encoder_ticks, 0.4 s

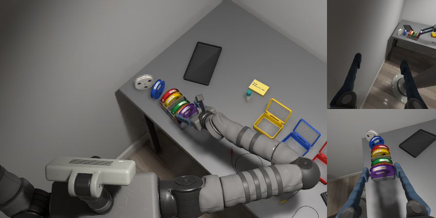R joints 44 85 -65 135 -142 37 24, 477 -267 122, 64 42 -64, 55 -83 0, 81. L joints 155 24 72 125 3 136 132, 165 507 361, 76 -39 -52, -51 -86 -10, 124. Camera -296 -277 1594, 47 7 -88, -6 -99 -11
2544,3016,1311,3581,429,2466,2318,81,3814,2321,2869,3469,2085,3590,3554,124

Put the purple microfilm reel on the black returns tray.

2648,3007,1400,3570,597,2613,2191,74,3814,2320,2869,3469,2086,3590,3554,124
